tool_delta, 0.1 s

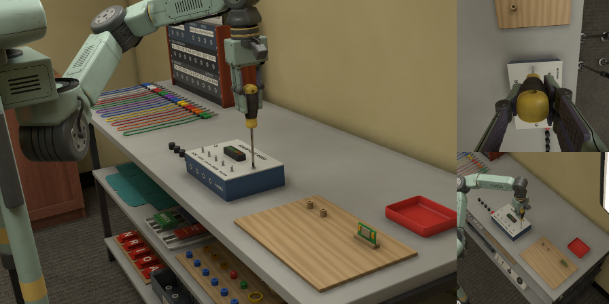R 20 351 1290, 0 100 0, -92 0 -40, 30. Base. Camera 576, -3 34 94, 100 8 0

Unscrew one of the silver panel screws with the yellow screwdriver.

R499499502500500441488 B500500500
